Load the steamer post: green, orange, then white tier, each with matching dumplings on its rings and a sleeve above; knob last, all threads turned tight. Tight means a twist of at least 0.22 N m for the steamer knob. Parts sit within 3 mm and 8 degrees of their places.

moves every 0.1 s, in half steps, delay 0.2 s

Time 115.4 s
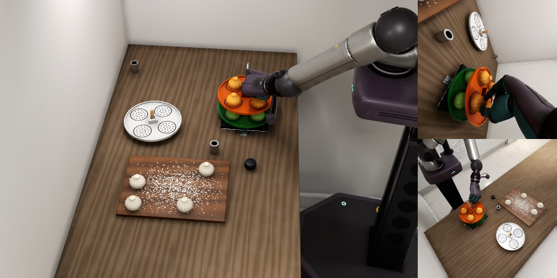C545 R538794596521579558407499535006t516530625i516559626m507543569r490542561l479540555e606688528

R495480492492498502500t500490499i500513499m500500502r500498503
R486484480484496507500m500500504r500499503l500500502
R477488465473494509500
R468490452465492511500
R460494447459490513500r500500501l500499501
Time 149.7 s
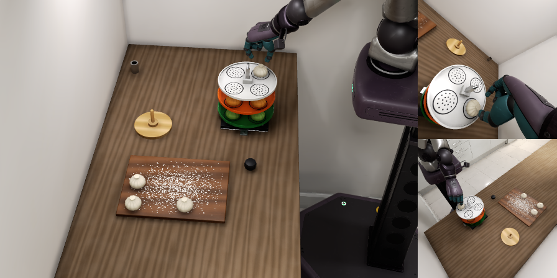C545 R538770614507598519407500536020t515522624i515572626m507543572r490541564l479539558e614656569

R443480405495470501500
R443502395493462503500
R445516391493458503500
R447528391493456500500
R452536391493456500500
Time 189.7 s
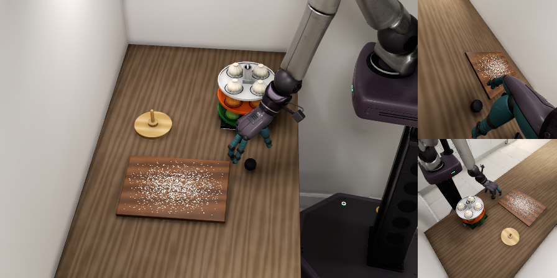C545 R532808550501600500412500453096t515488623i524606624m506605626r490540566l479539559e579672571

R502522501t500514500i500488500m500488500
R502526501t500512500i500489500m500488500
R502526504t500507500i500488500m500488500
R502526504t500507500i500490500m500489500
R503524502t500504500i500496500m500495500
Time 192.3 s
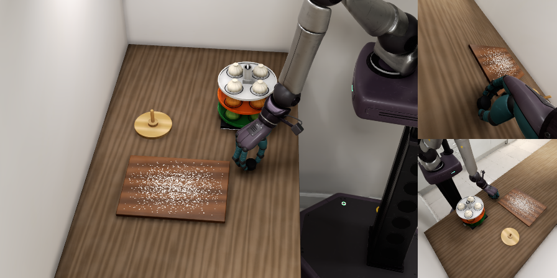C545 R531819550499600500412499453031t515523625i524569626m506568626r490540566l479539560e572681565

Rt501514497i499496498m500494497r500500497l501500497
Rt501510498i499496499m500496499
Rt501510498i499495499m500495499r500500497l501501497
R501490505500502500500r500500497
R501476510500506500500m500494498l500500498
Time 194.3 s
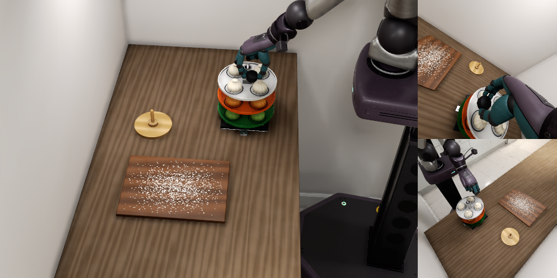C545 R532766591500600499404500529028t515525624i523568625m506567626r490542556l478542551e621653575

R494506567502518501500
R497506536
hold
hold
hold
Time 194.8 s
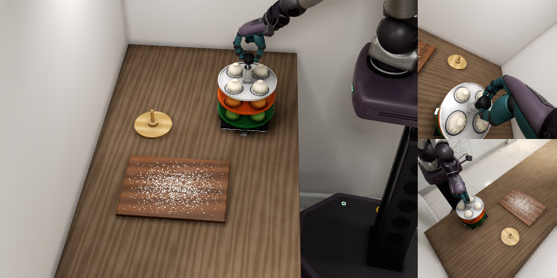C545 R531766607500600500411500545028t515525624i523568625m506567626r490542556l478542551e617653575

R503500502500500500500
R502502504
R502508504
R501510503
R502512501
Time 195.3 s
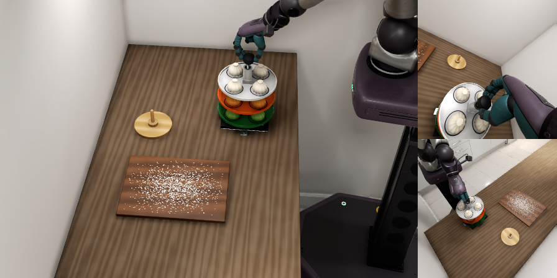C545 R530766607500600500411499545028t515525624i523568625m506567626r490542556l478542551e617653575

R502512501
R502512501
R503512502
R503510502
R503508502
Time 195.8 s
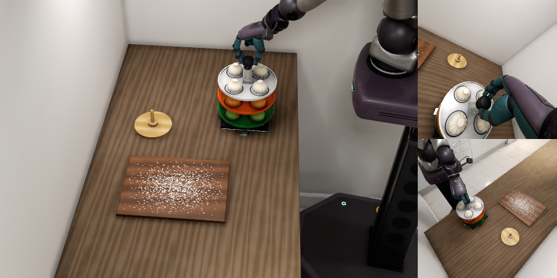C545 R530769607500600500411499545028t515525624i523568625m506568626r490542556l478542551e614654574

hold
hold
hold
R503502499498508499500
R502502501498520499500
R502504501499548497500
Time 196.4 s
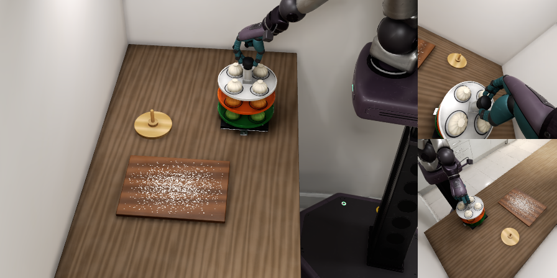C545 R530770608499600501411499545027t515525624i523568625m506567625r490542556l478542551e612654574

R502502501499576497500e482568353
R503500499500598500500
R502500501502612501500
R502500501502620501500
R502500501500624500500t502512498i500494499m500495499r500501500
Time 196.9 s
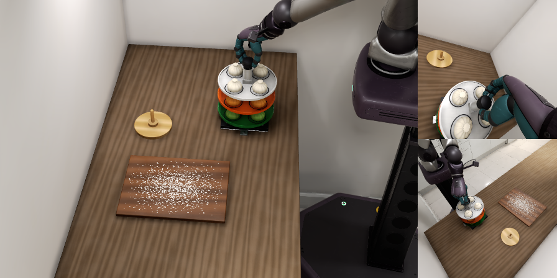C545 R530770608500600499436501577027t514525624i523568625m506567625r490542556l478542551e610664552

R502500501500624500500
R501500503500624500500
R501502503500624500500
R501502503498624499500t504512498i499495499m500495498
R501502503498624499500
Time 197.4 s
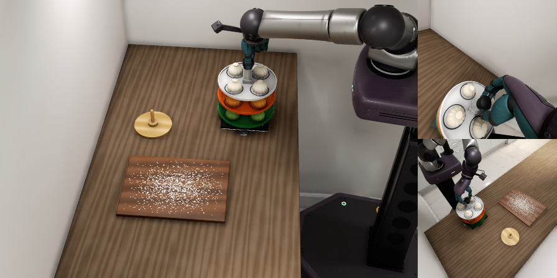C545 R530770607499600500523500597027t513525624i524567625m506567626r490543556l478542551e596690531

R501502503498624499500t506512497
R501502503498614499500
R502500504498600499500
R502500504498570499500e456502548
R502500504500538500500
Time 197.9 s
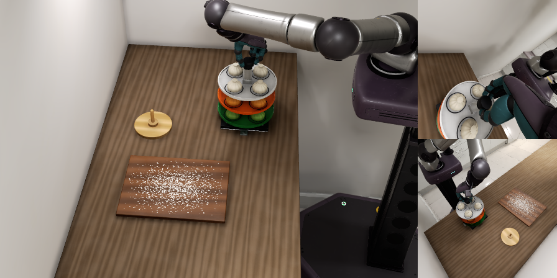C545 R530770607500600500592500540027t514525624i524567625m506567625r490543556l478542551e574702540

hold
hold
hold
R503498502
hold
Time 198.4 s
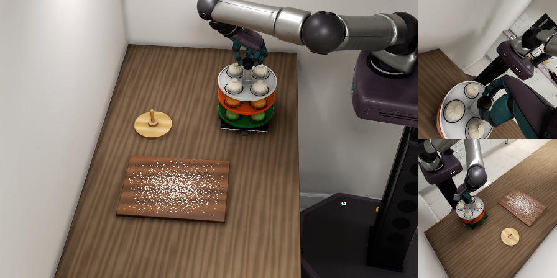C545 R530770607500600500600500510027t514525624i524568625m506567625r490543556l478542551e569702546

hold
hold
R503498502t505512497
hold
hold
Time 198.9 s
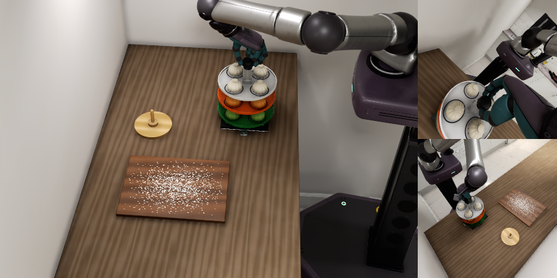C545 R530770607500600500600500510027t515525624i524568625m506567625r490543556l478542551e569702546

hold
R502500504500492500500t504511498m500496498
R503500507500480500500t502505499i499498499m500498499
R503500507499446502500t500499500i500501500m500501500
R503500507499414502500t499497500i500502500m500503500
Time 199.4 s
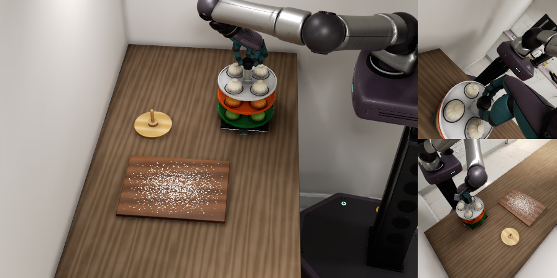C545 R530770607500600500599500512027t516525624i524568625m506566625r490543556l478542551e569702546

R502500504500390500500t500496500i500504500m500504500
R502498501502382501500i500503500m500503500e588466441
R503498499502380501500t500499500i500503500m500503500
R503496499502380501500r500500503l500500503
R502496501503378499500m500502500r500499504l500499504
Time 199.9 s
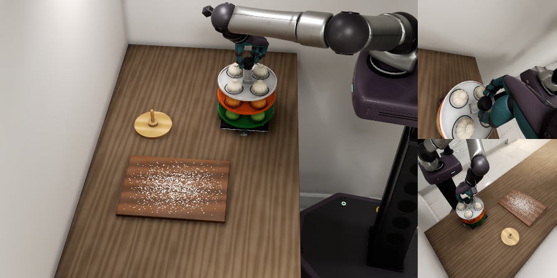C545 R530771608500600499568501573036t516520624i524572625m506571625r490543556l478542551e581696537

R502498501503378499500r500498507l501498506
R502498501502380501500t499500500l500498503
R503498499502382501500r500500503l500499502
R504498500501394503500r500500502l500500502
R503498499501412503500r500500502
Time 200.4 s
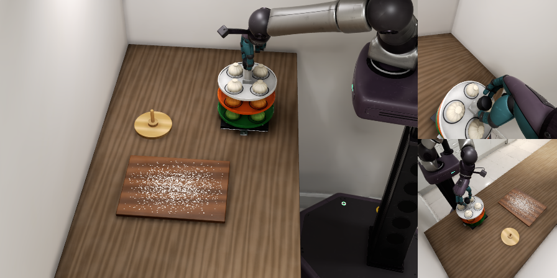C545 R530770608501600500482500598038t515520624i524573625m506573625r490541563l478540557e601680536

R503498499501444503500
Rr500499501
R503500499500492500500l501499501
hold
hold
